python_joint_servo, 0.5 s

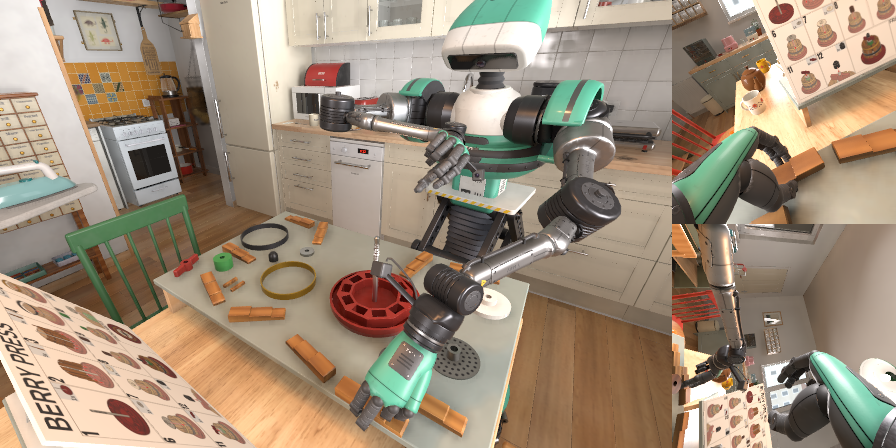R joints 100 22 -97 128 1 -86 52, 462 82 390, 89 -13 -45, 39 74 55, 40, tips 15 20 124, 24 74 125, 6 74 125, -10 40 66, -22 39 60. L joints 69 20 -59 43 52 -47 35, 729 168 125, 4 -27 -96, -99 -16 0, 23, tips 16 -28 124, 23 -66 125, 6 -66 125, -9 -41 56, -21 -41 51. Torso joints 282. Base. Camera 979 359 595, -62 -64 -45, -70 71 -3
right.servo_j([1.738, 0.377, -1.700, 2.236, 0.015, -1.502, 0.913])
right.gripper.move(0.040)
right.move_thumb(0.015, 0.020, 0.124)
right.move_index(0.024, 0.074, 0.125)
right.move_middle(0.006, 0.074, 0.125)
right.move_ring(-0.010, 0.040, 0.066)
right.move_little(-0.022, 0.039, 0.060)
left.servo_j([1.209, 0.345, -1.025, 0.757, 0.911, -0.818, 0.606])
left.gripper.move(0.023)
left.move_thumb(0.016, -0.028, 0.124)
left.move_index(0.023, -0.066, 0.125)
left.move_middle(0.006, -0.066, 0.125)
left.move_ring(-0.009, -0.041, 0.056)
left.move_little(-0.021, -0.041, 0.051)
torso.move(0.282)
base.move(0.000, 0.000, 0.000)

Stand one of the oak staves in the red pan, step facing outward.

right.servo_j([1.738, 0.378, -1.700, 2.237, 0.015, -1.503, 0.913])
right.move_thumb(0.015, 0.019, 0.124)
right.move_ring(-0.010, 0.041, 0.066)
left.servo_j([1.243, 0.387, -1.005, 0.862, 0.901, -0.968, 0.714])
left.gripper.move(0.007)
left.move_thumb(0.018, -0.047, 0.118)
left.move_index(0.022, -0.055, 0.122)
left.move_middle(0.006, -0.056, 0.121)
left.move_ring(-0.010, -0.043, 0.056)
